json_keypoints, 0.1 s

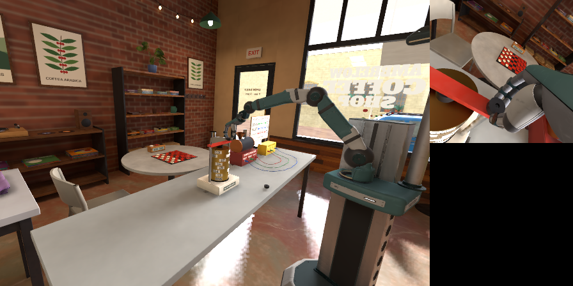R 358 -618 307, 15 3 -99, 22 -98 0, 22, tips 11 27 124, 20 65 125, 3 62 124. Base. Camera 1090 365 550, -52 -82 -22, -85 53 4
{"arm": {"points": [340.1, -621.5, 425.9, 353.2, -597.7, 307.2, 362.3, -638.2, 307.3], "thumb": [10.8, 27.1, 123.7], "index": [20.4, 65.3, 125.5], "middle": [3.2, 61.9, 124.2]}, "base": [0.0, 0.0, 0.000]}

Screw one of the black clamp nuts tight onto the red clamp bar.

{"arm": {"points": [326.4, -619.9, 423.3, 355.7, -604.8, 307.2, 357.8, -631.0, 307.3], "thumb": [20.7, 57.1, 112.7], "index": [20.4, 43.3, 117.4], "middle": [4.6, 52.7, 121.1]}, "base": [0.1, 0.0, 0.001]}
